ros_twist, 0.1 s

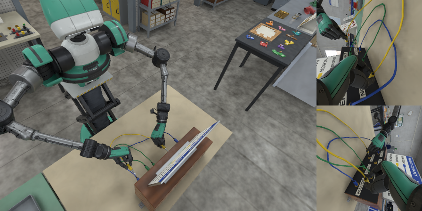R 586 -163 145, 63 -1 -77, 1 100 -1, 2, tips 16 35 125, 16 58 127, 7 45 63, -10 43 56, -22 41 51. L 603 67 58, 63 -1 -77, -1 100 -2, 3, tips 15 -33 125, 16 -57 126, 6 -44 64, -10 -43 57, -22 -42 52. Base. Camera 843 -329 991, -38 49 -78, 71 70 9

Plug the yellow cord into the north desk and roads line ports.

right_twist: {linear: {x: 0.000, y: 0.000, z: 0.000}, angular: {x: 0.00, y: 0.00, z: 0.00}}
right_gripper: {position: 0.000}
right_thumb: {thumb_x: 0.000, thumb_y: 0.000, thumb_z: 0.000}
right_index: {index_x: 0.000, index_y: 0.000, index_z: 0.000}
right_middle: {middle_x: 0.000, middle_y: 0.000, middle_z: 0.000}
right_ring: {ring_x: 0.000, ring_y: 0.000, ring_z: 0.000}
right_little: {little_x: 0.000, little_y: 0.000, little_z: 0.000}
left_twist: {linear: {x: 0.000, y: 0.000, z: 0.000}, angular: {x: 0.00, y: 0.00, z: 0.00}}
left_gripper: {position: 0.000}
left_thumb: {thumb_x: 0.001, thumb_y: 0.010, thumb_z: 0.001}
left_index: {index_x: 0.000, index_y: 0.000, index_z: 0.000}
left_middle: {middle_x: 0.001, middle_y: 0.003, middle_z: 0.012}
left_ring: {ring_x: 0.000, ring_y: 0.000, ring_z: 0.000}
left_little: {little_x: 0.000, little_y: 0.000, little_z: 0.000}
cmd_vel: {linear: {x: 0.000, y: 0.000}, angular: {z: 0.00}}
